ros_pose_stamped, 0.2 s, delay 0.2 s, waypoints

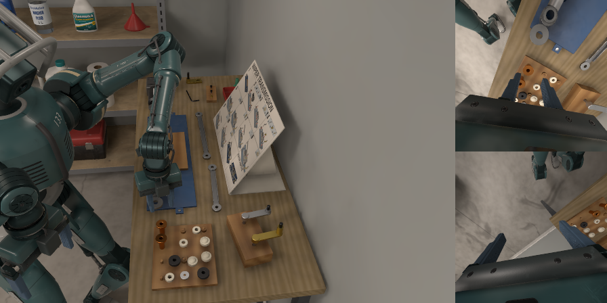R 339 -261 257, 0 0 -100, 0 100 0, 110. L 400 66 127, 0 1 -100, 72 70 0, 42. Base. Camera 795 -545 928, -25 72 -65, 93 36 4
right_pose: {position: {x: 0.3390, y: -0.2610, z: 0.2574}, orientation: {x: 0.000, y: -1.000, z: 0.002, w: 0.002}}
right_gripper: {position: 0.1100}
left_pose: {position: {x: 0.4000, y: 0.0659, z: 0.1274}, orientation: {x: -0.389, y: -0.921, z: -0.004, w: 0.004}}
left_gripper: {position: 0.0419}
base: {forward: 0.0000, left: 0.0000, turn_left: 0.000}

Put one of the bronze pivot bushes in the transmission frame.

right_pose: {position: {x: 0.3396, y: -0.2601, z: 0.2569}, orientation: {x: -0.001, y: -1.000, z: 0.000, w: 0.000}}
left_pose: {position: {x: 0.4008, y: 0.0586, z: 0.0834}, orientation: {x: -0.438, y: -0.899, z: -0.004, w: 0.001}}
base: {forward: -0.0001, left: -0.0001, turn_left: 0.000}
